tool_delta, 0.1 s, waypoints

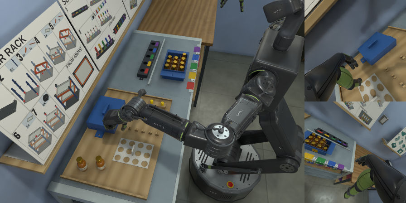R 461 610 1261, 0 100 0, -88 0 48, 96, tips 15 -12 123, 21 106 124, 4 106 125, -13 107 122, -28 104 102. L -152 799 559, -1 100 2, 93 2 -37, 38, tips 15 -20 124, 24 -73 126, 6 -73 125, -10 -40 66, -21 -39 59. Base. Camera 1778, 0 75 66, 100 0 0

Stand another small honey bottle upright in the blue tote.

R499500500 L398484503499499490501t500501500i500499500m500500500l500500500 B500500500
